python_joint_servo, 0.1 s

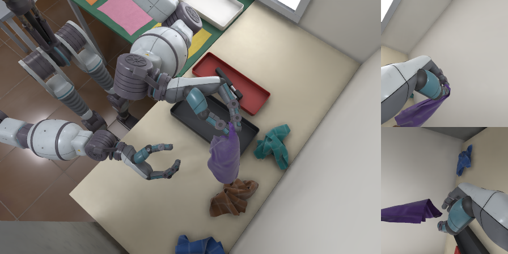R joints 2 22 -24 112 -10 -13 149, 606 -44 197, 55 80 26, 80 -39 -46, 40, tips 21 27 153, 30 88 155, 6 88 154. L joints 50 19 -48 119 -30 -98 138, 726 50 492, 94 -26 -20, -27 -96 0, 0, tips 21 -51 153, 30 -67 154, 7 -62 154. Torso joints 569. Base. Camera 784 -165 1047, -21 27 -94, 78 63 0
right.servo_j([0.033, 0.376, -0.420, 1.953, -0.171, -0.230, 2.600])
right.gripper.move(0.040)
right.move_thumb(0.021, 0.027, 0.153)
right.move_index(0.030, 0.088, 0.155)
right.move_middle(0.006, 0.088, 0.154)
left.servo_j([0.865, 0.326, -0.838, 2.071, -0.520, -1.711, 2.416])
left.gripper.move(0.000)
left.move_thumb(0.021, -0.051, 0.153)
left.move_index(0.030, -0.067, 0.154)
left.move_middle(0.007, -0.062, 0.154)
torso.move(0.569)
base.move(0.000, 0.000, 0.000)

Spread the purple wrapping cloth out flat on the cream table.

right.servo_j([0.077, 0.409, -0.453, 1.904, -0.025, -0.141, 2.615])
right.gripper.move(0.038)
right.move_thumb(0.021, 0.028, 0.153)
right.move_index(0.030, 0.086, 0.155)
left.move_thumb(0.023, -0.065, 0.147)
left.move_index(0.029, -0.056, 0.150)
left.move_middle(0.006, -0.059, 0.152)
